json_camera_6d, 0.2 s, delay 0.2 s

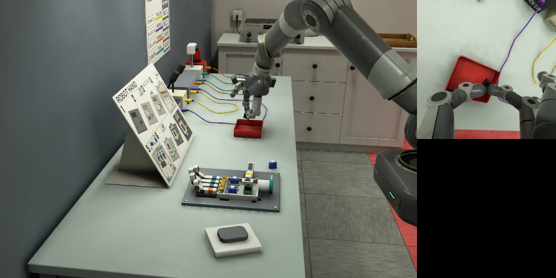R 144 -98 1757, -22 77 60, -20 -64 75, 3, tips 0 -14 158, 30 110 167, 0 12 160, -30 110 168. Camera 643, 0 -93 -38
{"arm": {"position": [0.144, -0.098, 1.757], "rotation": [-0.956, -0.046, -0.290, -0.196, -0.636, 0.746], "gripper": 0.003, "thumb": [0.000, -0.014, 0.158], "index": [0.030, 0.110, 0.167], "middle": [0.000, 0.012, 0.160], "ring": [-0.030, 0.110, 0.168]}}

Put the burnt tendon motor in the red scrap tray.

{"arm": {"position": [0.144, -0.065, 1.770], "rotation": [-0.956, -0.045, -0.290, -0.196, -0.636, 0.746], "gripper": 0.000, "thumb": [0.000, -0.013, 0.157], "index": [0.030, 0.110, 0.167], "middle": [0.000, 0.009, 0.159], "ring": [-0.030, 0.111, 0.168]}}
